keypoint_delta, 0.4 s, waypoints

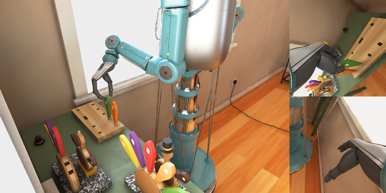R 296 644 1246, 0 100 0, -100 0 5, 96, tips 15 -12 123, 21 106 124, 4 106 125. L -177 433 765, 25 91 -32, 78 1 63, 25, tips 15 -27 125, 21 -68 126, 4 -67 126. Base. Camera 1336, -1 50 86, 100 2 0

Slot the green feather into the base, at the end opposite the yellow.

R500500500 L500528500486501489512501511t500491500i500510500m500509500
